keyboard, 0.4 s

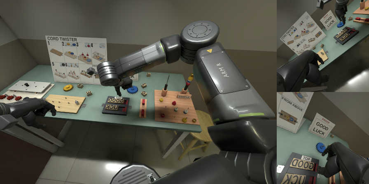R -86 421 403, -2 100 0, 35 0 94, 24, tips 15 20 124, 15 74 125, 6 44 72, -10 41 63, -22 40 56. L -358 379 202, 0 100 0, -15 0 -99, 24, tips 16 -20 124, 16 -73 125, 6 -43 74, -10 -40 66, -21 -39 59. Base. Head -20 45. Camera 523, 1 73 69, 100 -1 0

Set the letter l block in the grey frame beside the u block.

R> d54 r6 w85 i5 e22 j8 middle 0 0 1 ring 0 0 2 little 0 0 2
